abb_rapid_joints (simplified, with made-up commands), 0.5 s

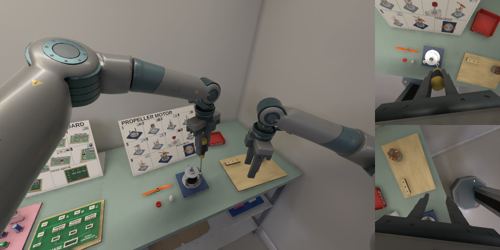R joints 65 63 -56 127 87 -105 -9, 469 -344 188, 0 0 -100, -94 35 1, 56. L joints 113 -9 -113 78 -61 70 105, 564 -170 232, 0 0 -100, 47 -88 0, 29. Torso joints 774. Base. Camera 143 -22 667, 80 -17 -57, -20 -98 0
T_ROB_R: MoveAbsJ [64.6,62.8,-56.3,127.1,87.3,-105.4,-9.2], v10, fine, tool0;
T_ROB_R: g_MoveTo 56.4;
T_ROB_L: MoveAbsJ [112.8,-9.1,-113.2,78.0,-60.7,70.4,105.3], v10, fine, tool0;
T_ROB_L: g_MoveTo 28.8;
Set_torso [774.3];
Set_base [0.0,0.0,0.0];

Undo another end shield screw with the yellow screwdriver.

T_ROB_R: MoveAbsJ [64.6,62.8,-56.2,127.2,87.3,-105.4,-9.1], v10, fine, tool0;
T_ROB_L: MoveAbsJ [106.9,-7.1,-104.6,77.6,-69.3,77.8,40.2], v80, fine, tool0;
T_ROB_L: g_MoveTo 18.7;
